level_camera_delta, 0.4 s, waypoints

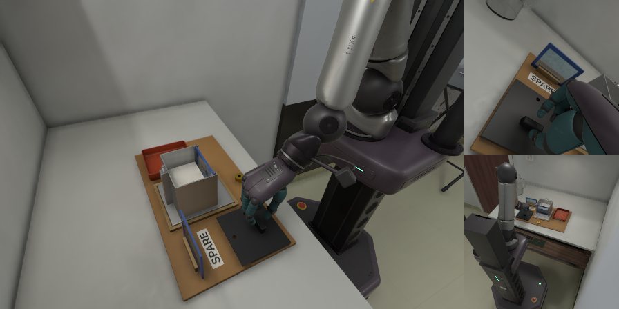R 74 438 323, -4 100 -1, -91 -4 -42, 11, tips 15 28 124, 16 64 126, 7 43 74, -10 40 66, -22 39 59. Camera 1240, 2 63 77, 100 -3 0

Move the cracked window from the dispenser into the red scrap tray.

R491438508501498498494t500503500i500497500m500500501r500500501l500500500
